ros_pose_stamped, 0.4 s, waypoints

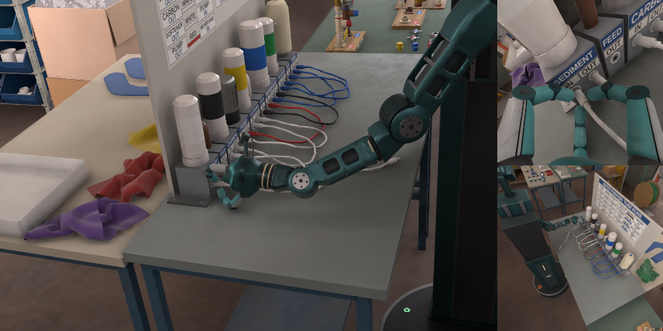R 244 -611 43, -28 -85 -45, -39 52 -76, 24, tips 0 -19 136, 18 11 136, -19 11 137. Base. Camera 1420 10 850, -79 -36 -50, -35 93 -12
pose: {position: {x: 0.2441, y: -0.6108, z: 0.0428}, orientation: {x: 0.103, y: -0.844, z: 0.477, w: 0.224}}
gripper: {position: 0.0244}
thumb: {thumb_x: 0.0000, thumb_y: -0.0188, thumb_z: 0.1355}
index: {index_x: 0.0183, index_y: 0.0106, index_z: 0.1363}
middle: {middle_x: -0.0186, middle_y: 0.0107, middle_z: 0.1370}
base: {forward: 0.0000, left: 0.0000, turn_left: 0.000}

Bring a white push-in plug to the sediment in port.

pose: {position: {x: 0.2439, y: -0.6004, z: 0.0421}, orientation: {x: 0.126, y: -0.838, z: 0.486, w: 0.213}}
gripper: {position: 0.0253}
thumb: {thumb_x: 0.0000, thumb_y: -0.0207, thumb_z: 0.1364}
index: {index_x: 0.0194, index_y: 0.0113, index_z: 0.1366}
middle: {middle_x: -0.0183, middle_y: 0.0104, middle_z: 0.1372}
base: {forward: 0.0007, left: 0.0000, turn_left: -0.001}
